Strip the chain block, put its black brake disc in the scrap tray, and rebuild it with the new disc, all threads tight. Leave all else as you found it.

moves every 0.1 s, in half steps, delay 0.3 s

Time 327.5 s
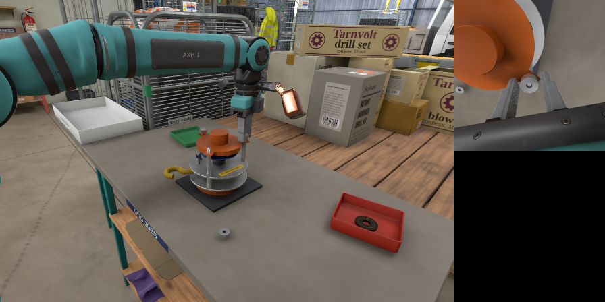C526 R511573427500600500536500593033

R497496500502372499500
R499496498502372499500
R499498498500372500500
R499498498501372502500
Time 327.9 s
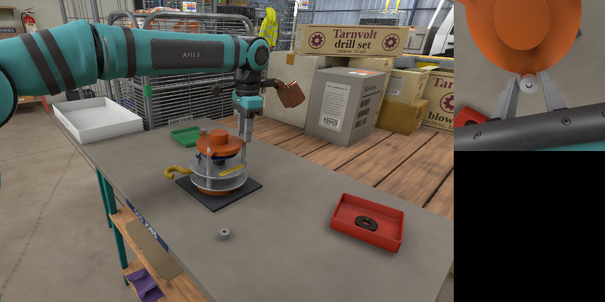C526 R511573428500600499457500590033

R499498498501382502500
R499498498500420500500
R499498498500464500480
R497498500500496500500
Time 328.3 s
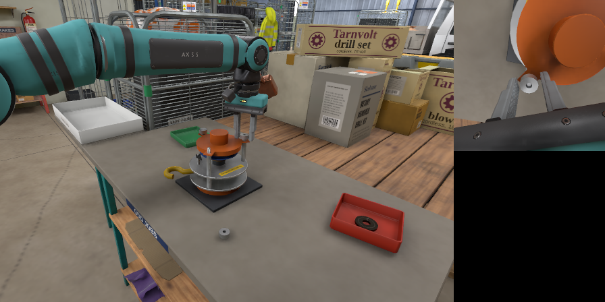C526 R511573427500600500405500530033

R499498498500520500500
R497498500500560500500
R499498498500598500500
R497498500500622500500
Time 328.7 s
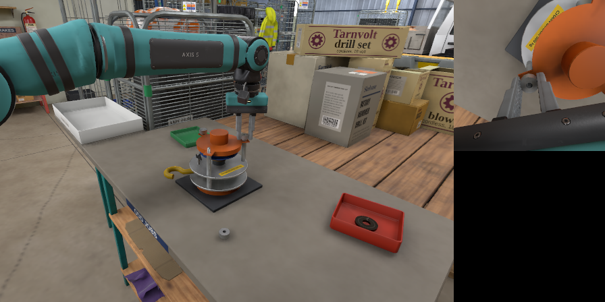C526 R511573427500600500400500495023

R497498500500628500500
R497498500500628500500
R497498500500628500500
R497498500500628500500
